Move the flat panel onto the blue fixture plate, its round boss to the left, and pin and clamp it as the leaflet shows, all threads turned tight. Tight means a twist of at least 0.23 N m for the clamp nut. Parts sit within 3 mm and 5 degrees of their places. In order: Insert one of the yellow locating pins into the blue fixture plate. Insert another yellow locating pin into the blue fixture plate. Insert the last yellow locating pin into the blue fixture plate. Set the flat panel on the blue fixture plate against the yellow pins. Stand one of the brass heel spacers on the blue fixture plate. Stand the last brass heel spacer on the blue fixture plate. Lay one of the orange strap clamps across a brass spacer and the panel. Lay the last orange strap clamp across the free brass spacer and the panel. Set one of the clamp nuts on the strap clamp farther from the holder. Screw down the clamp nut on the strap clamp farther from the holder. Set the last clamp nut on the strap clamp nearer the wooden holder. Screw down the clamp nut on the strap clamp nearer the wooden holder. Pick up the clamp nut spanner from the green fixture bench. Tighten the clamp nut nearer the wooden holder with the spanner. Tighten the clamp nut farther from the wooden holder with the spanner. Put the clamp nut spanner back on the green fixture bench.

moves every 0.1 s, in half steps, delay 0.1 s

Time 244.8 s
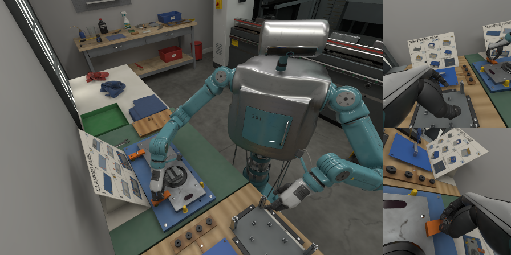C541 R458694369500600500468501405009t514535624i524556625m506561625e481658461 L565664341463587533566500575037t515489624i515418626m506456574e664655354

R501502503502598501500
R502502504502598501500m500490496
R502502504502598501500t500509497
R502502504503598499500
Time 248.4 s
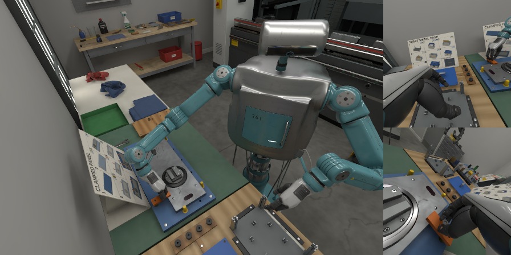C541 R458694369501600500569499428010t516532625i524554625m507559625e477645442 L565664341462587533566500575037t515489624i515418626m506456574e664655354

Ri499496499
hold
hold
R498502499502544501500
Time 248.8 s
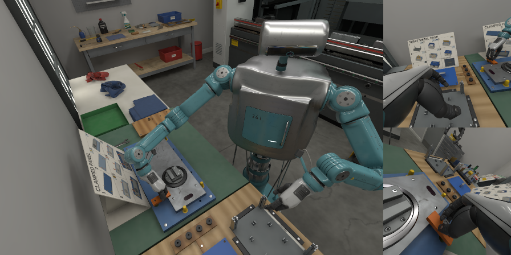C541 R458694369501600500569499428009t515533624i523554625m506559626e477645442 L565664341462587533566500575037t515489624i515418626m506456574e664655354

R500502500502590501500
R499502502500610500500t500511497m500494497
R498502503500608500500t501512497i499495498m500492497e511540572
R501502503500608500500t501512496i499494498m500491496
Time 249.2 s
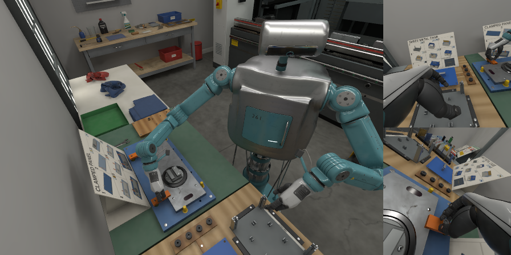C541 R458694369500600501516501401009t515534624i524555625m506560626e477651456 L565664341462587533566500575037t515489624i515418626m506456574e664655354

R501502503500610500500
R501502503500614500500m500490496
R502502504500620500500t501510497
R502502504502624501500
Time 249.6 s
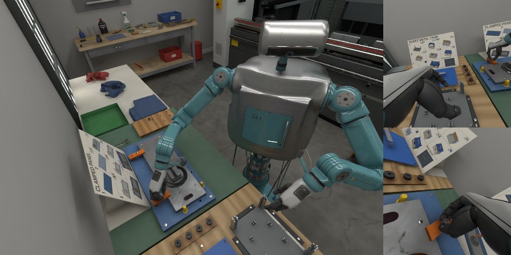C541 R458694368501600500441501419008t515535624i524555626m507561626e482659460 L564664341463587533566500575037t515489624i515418626m506456574e664656354

R502502504502624501500
R504502505502624501500
R504502505503626499500
R504502505503624499500
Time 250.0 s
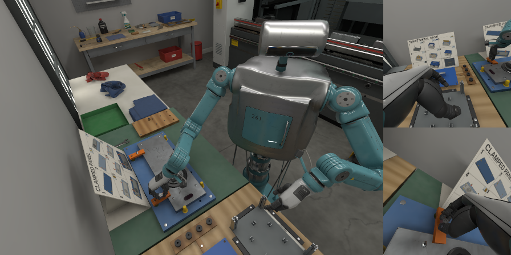C541 R458694368500600499400500495008t516535624i525556626m507561626e494664443 L564664341463587533566500575037t515489624i515418626m506456574e663656354

R507502504503622499500
R509502505504606500500t499507498i498495498m499493497
R510502503504566500500t499502500i500499500m500499500
R510502503503516499500t499500500i500501500m500501500
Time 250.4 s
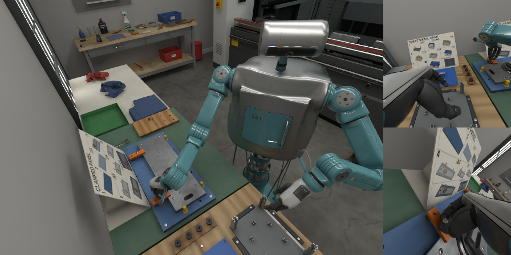C541 R457694368500600499426500567009t517534624i524556626m507560626e503655421 L564664341463587533566500575037t515489624i515418626m506456574e663656354

R509502505501456498500t499499500i500501500m500502500
R505502503501410498500t499498499i499501499m500502499e475562585
R503502502500386500500t499498500i499500499m500503500
R503502502500378500500t499493500i500507499m500506500
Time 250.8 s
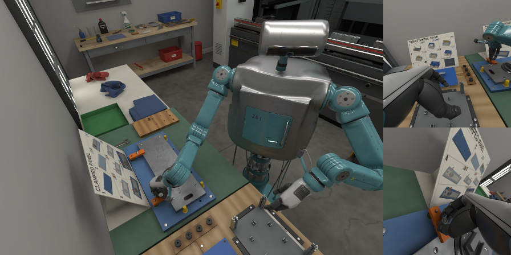C541 R458694369500600500406500535015t517532624i525561627m507563626e501659426 L565664341462587533566500575037t515489624i515418626m506456574e664655354

R503500502501376498500t499494500i499507499m499504500e447522613
R502500501501378498500t499497500i499506498
R499500502498378499500i499502499m499500499
R499500502497378498500i499499500
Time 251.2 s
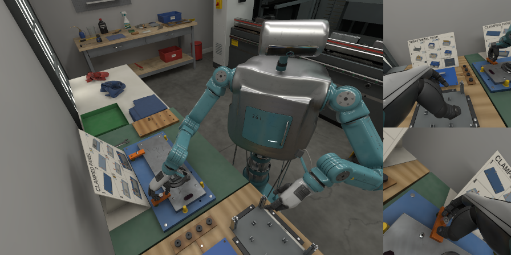C541 R458695369500600501414500450026t516527624i524568625m507567626e491664449 L565664341462587533566500575037t515489624i515418626m506456574e664655354

R497496501498382496500
R496496500499386497500m500499500
R497498498498390499500
R496498500497394498500
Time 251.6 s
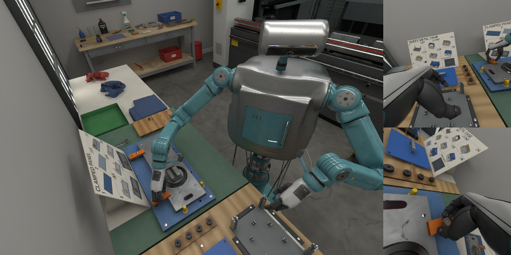C541 R458695369499600502481502402025t515527624i523567625m506567625e480657461 L565664341462587533566500575037t515489624i515418626m506456574e664655354

R496498500498394496500
R495498497499392497500
R499498495498404499500t500504500i500497500m500496500
R502496497498440499500t500505500i500496500m500495500
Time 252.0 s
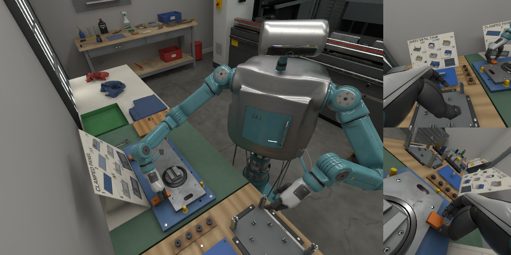C541 R458695369500600501554500416024t515527624i523567625m506566625e476649451 L564664341463587533566500575037t515489624i515418626m506456574e664655354

R502498501500474500500i500496500m500495500
Rt500505500i500496500m500495500
Rt500505500i500496500m500495500
Rt499500500i500496500m500499500
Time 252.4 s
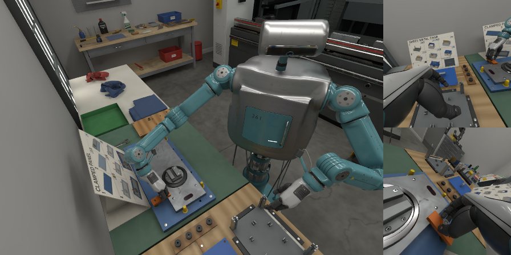C541 R458695369501600500569500428014t516532625i523562625m506560626e477644442 L564664341463587533566500575037t515489624i515418626m506456574e664655354

Ri500496500m500500499
R498500499500504500500i500496500
R497502501500536500500i500495500
R499502502502576501500i500495500
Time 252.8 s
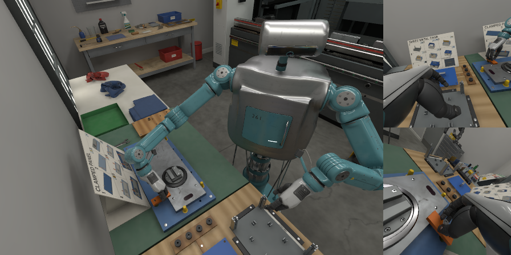C541 R458694369500600500566500425013t515531625i523557625m506560625e477644443 L565664341462587533566500575037t515489624i515418626m506456574e664655354

R501502503502598501500t500504499i500499500m500499500
R501500503500606500500t501509498i499498499m500496499
R499500502497608501500t502513496i499496497m500492497e516536556
R501500503499610502500t502513496i499495497m500491496
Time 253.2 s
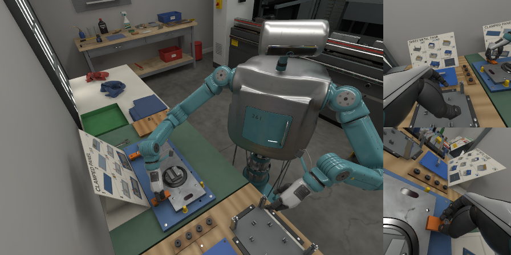C541 R458695369500600501503501400011t515534624i524555626m506563626e477652458 L565664341462587533566500575037t515489624i515418626m506456574e664655354

R501500503500612500500i499494498m499489496
R499500502500618500500t500510497
R499500502502622501500t499507498m499488495
R498500503502624501500m500487495
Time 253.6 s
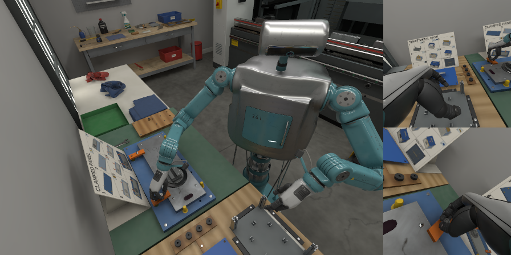C541 R459695368501600500429501429006t517538623i524553625m506564626e483660459 L565664341463587533566500575037t515489624i515418626m506456574e664655354

R497500505502626501500m500488495
R499502506503626502500t498507498
R500500507504624500500
R502500508504622500500
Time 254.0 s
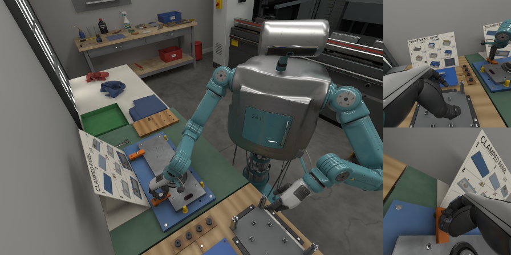C541 R458695367501600498402501521006t517537624i524553625m507563626e498662433 L564664341463587533566500575037t515489624i515418626m506456574e664655354

R504500509504616500500t498506498i499498499m499490496
R508500510504580500500t499502499i500499500m500497499
Rt499500500i500501500m500501500
R508500510503474499500t499499500i500501500m500502500e490524529
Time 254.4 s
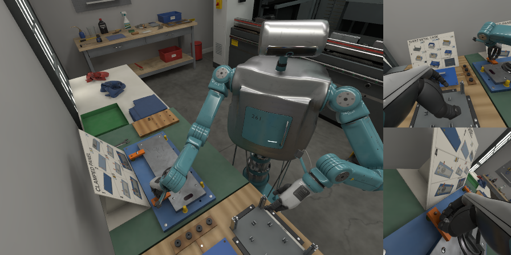C541 R457695367500600499428501570007t519537624i525554625m507563626e503652419 L564664341463587533566500575037t515489624i515418626m506456574e663655354

R507502509503422499500t498498500i499501500m500502500e476558576
R506502510503392499500t498498499i499501499m500503499e464564604
R505502508503380499500t499496500i499504499m500505500e456548613
R503502507503376499500t499493500i499509499m500503499e449528614
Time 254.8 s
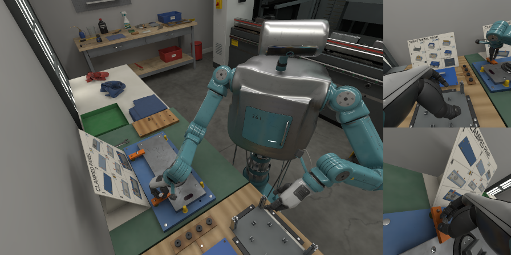C541 R458695368500600499402500521014t517534624i526560626m507566626e499660431 L564664341462587533566500575037t515489624i515418626m506456574e664655354

R502502504501374498500t499494501i498508499m500500499
R501500503499376497500t499497500i498506499
R500498500498376499500t499499500i499501500m500498500
R500498500498378499500i500499501
